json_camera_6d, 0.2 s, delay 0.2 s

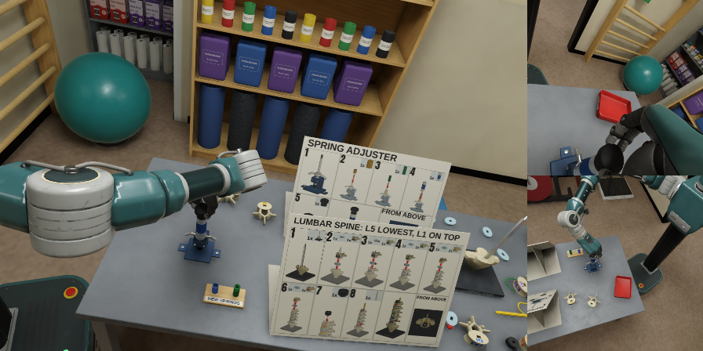R -146 78 874, -16 72 68, -67 -58 47, 28, tips 16 25 124, 24 68 125, 5 68 125, -10 40 60, -21 40 54. Base. Camera 846, 16 -72 -67
{"arm": {"position": [-0.146, 0.078, 0.874], "rotation": [-0.729, 0.376, -0.571, -0.665, -0.584, 0.465], "gripper": 0.028, "thumb": [0.016, 0.025, 0.124], "index": [0.024, 0.068, 0.125], "middle": [0.005, 0.068, 0.125], "ring": [-0.010, 0.040, 0.060], "little": [-0.021, 0.040, 0.054]}, "base": [0.000, 0.000, 0.000]}

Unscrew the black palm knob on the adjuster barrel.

{"arm": {"position": [-0.145, 0.077, 0.874], "rotation": [0.030, 0.686, -0.727, -0.988, -0.091, -0.127], "gripper": 0.013, "thumb": [0.019, 0.064, 0.106], "index": [0.021, 0.046, 0.117], "middle": [0.005, 0.047, 0.116], "ring": [-0.010, 0.041, 0.057], "little": [-0.021, 0.041, 0.052]}, "base": [0.000, 0.000, 0.000]}
